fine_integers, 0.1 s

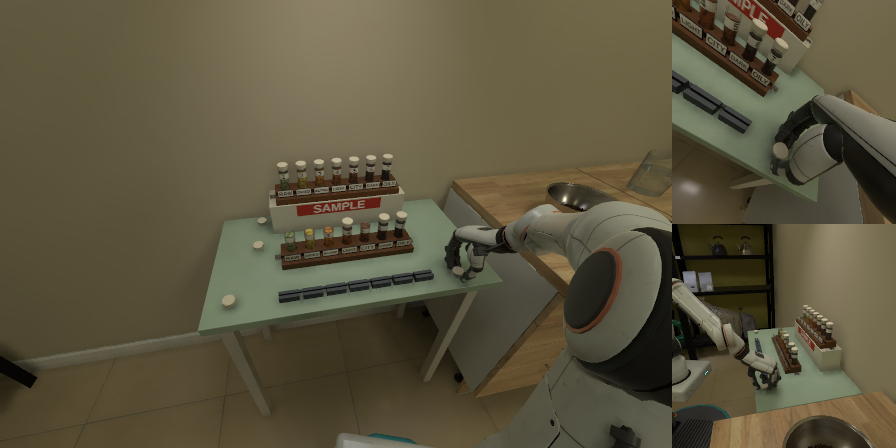R 596 -129 25, 0 0 -100, 95 31 0, 30, tips 21 39 177, 34 91 178, 9 89 178, -14 57 93, -30 55 85. Base. Head 7 38. Camera 27 167 614, 78 10 -62, 13 -99 0
59579,-12912,2495,-18411,-25385,-11,2989,2138,3882,17664,3390,9086,17817,929,8917,17809,-1386,5738,9342,-3016,5525,8476,0,0,0,1305,6690

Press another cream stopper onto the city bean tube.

59838,-12382,3929,-18407,-25386,-10,1235,2289,5653,17214,3243,8170,17572,822,8343,17505,-1386,5738,9042,-2966,5525,8177,2,-7,0,1301,6693
